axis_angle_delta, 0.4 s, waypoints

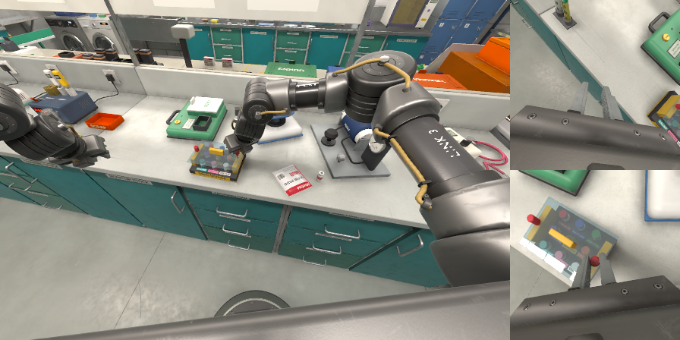R 637 12 114, 47 22 -86, 43 -90 0, 17. L 578 445 176, 56 20 -80, 34 -94 0, 26. Base. Camera 128 -7 578, 65 -6 -76, -10 -100 0

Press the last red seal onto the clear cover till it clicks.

right position: 0.0 0.0 -1.0; rotation: 0.50 -0.80 -0.33 0.2; gripper: 0.9
left position: 0.0 0.0 0.0
base: 0.0 0.0 0.0
